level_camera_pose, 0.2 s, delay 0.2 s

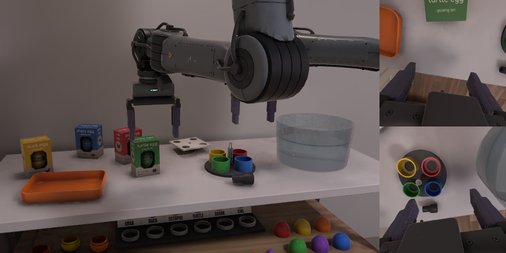R 178 221 946, 0 100 0, 98 0 21, 94. L -86 225 808, 0 100 0, 98 0 21, 94. Base. Camera 371, 0 25 97, 100 0 0
R544555487500600500598500521094 L478556452500600500598500521094 B500500500

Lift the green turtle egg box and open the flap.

B524532500
